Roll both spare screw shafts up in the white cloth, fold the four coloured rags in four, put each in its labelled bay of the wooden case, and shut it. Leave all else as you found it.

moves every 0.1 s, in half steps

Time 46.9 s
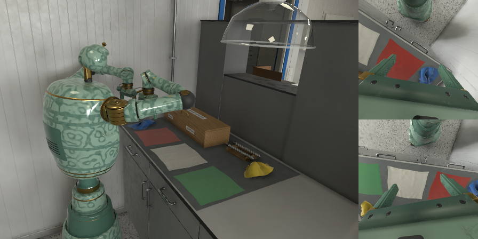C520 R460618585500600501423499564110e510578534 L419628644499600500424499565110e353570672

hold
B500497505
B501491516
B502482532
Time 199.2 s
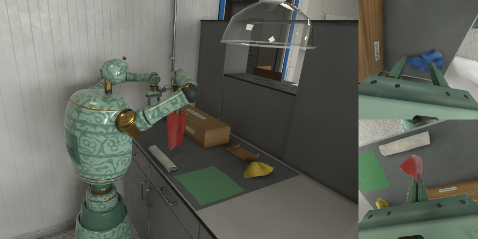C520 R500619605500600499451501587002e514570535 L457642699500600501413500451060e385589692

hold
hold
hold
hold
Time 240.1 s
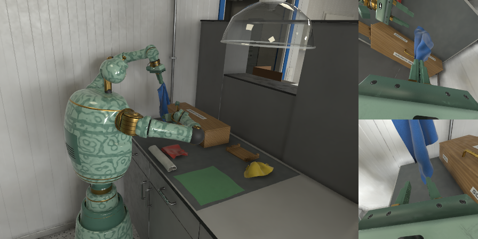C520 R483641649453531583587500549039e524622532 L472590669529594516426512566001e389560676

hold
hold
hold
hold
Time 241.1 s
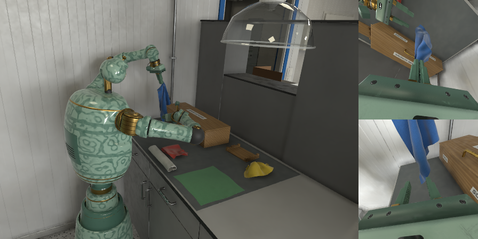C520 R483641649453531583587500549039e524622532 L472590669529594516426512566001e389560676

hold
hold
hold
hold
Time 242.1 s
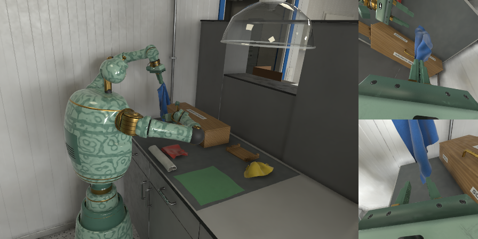C520 R483641649453531583587500549039e524622532 L472590669529594516426512566001e389560676

hold
hold
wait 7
R504504504500494500500
R510510506500488502503
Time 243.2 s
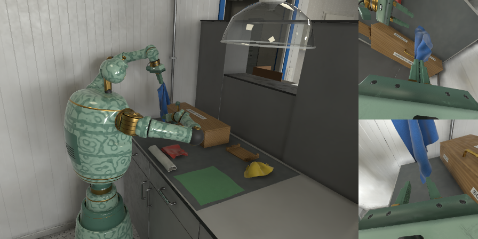C520 R484641649451531581586500552039e524624533 L472590669529594516426512566001e389560676

R514516510502480502500
R514518514504476502503
R510520514504472502500
R506520514502470502500
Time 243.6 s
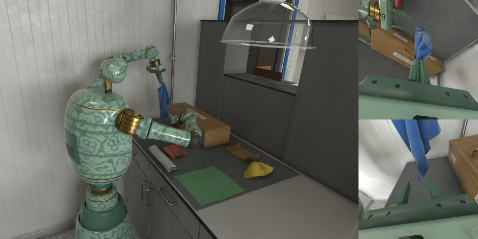C520 R487646652436529571574500567044e521632539 L472590669529594516426512566001e389560676

R502518514504470504500
R496516514504470504500
R490514512502476502500
R486512514502484500503
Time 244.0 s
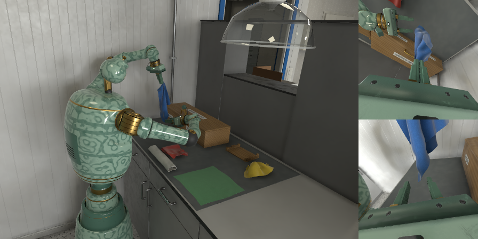C520 R486649655423526558560501580045e518635550 L472590669529594516426512566001e389560676

R480512516
R472512520
R468508520
R472506516
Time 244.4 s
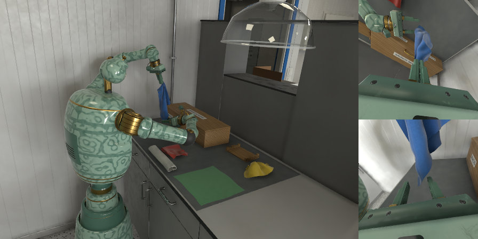C520 R480651659422526556558500581047e516636556 L472590669529594516426512566001e389560676

R476504512
R484502508
R490500504
R496498500
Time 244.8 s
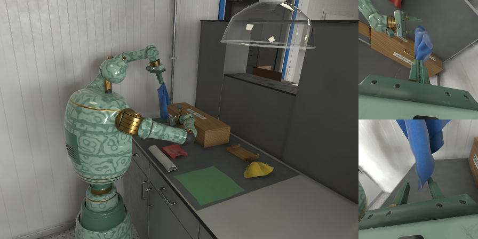C520 R477652661422526557559500581047e515637557 L472590669529594516426512566001e389560676

hold
hold
R500496500500500500492
R500496500500500500483
R500494500
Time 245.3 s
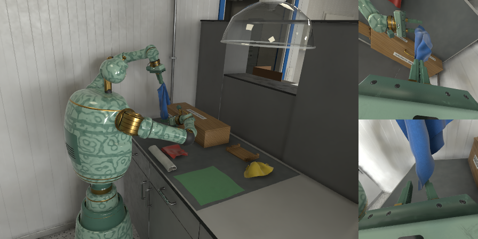C520 R477652661422526557559500581031e515637557 L472590669529594516426512566001e389560676

hold
R498496498
hold
hold
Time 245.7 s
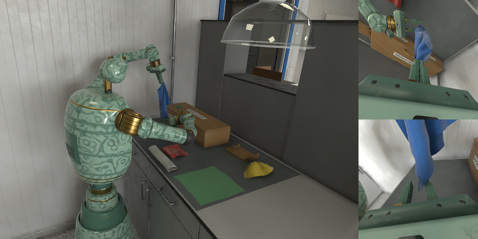C520 R477651661422526557559500581030e515637557 L472590669529594516426512566001e389560676

hold
R500500500500500500485
hold
hold
hold
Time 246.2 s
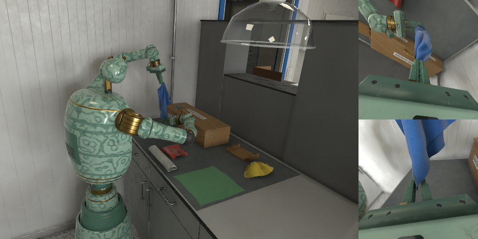C520 R477651661422526557559500581015e515637557 L472590669529594516426512566001e389560676

R498498498500500500485
hold
hold
hold
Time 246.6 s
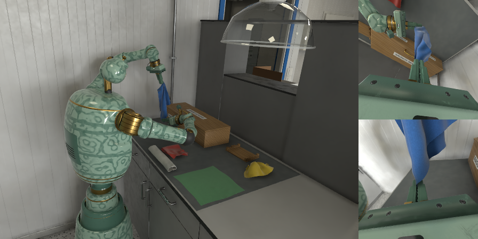C520 R477651661422526557559500581002e515637557 L472590669529594516426512566001e389560676

hold
hold
R500498500
hold
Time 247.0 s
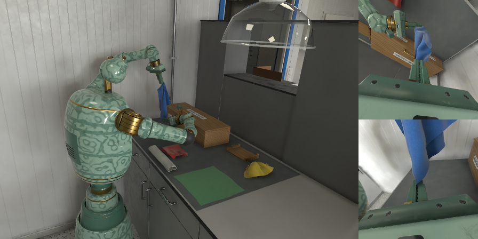C520 R477651661422526557559500581002e515637557 L472590669529594516426512566001e389560676

hold
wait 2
R504490490496502496500 L498498500
R508478482494506492500 L498498502500498498500
R514466472490512488500 L496498502500496498500
